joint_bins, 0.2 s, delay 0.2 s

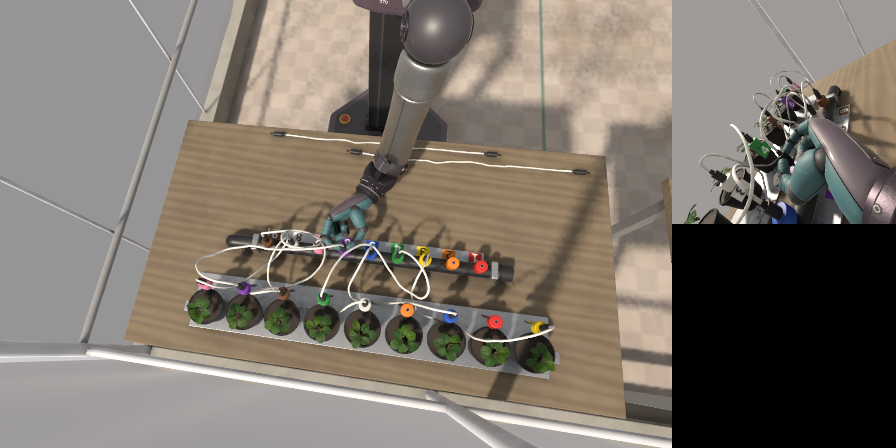R joints -10 83 -7 91 38 -73 85, 665 -54 84, 97 15 -20, 16 -99 2, 1, tips 18 36 106, 19 57 107, 6 46 62, -10 44 56, -22 42 50. Torso joints 800. Base. Camera 865 16 909, -30 -11 -95, -15 99 -7

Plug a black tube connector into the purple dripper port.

128 129 128 127 128 128 128 0 129 133 125 129 124 124 128 128 128 128 128 128 128 128 128 128 128 128 128
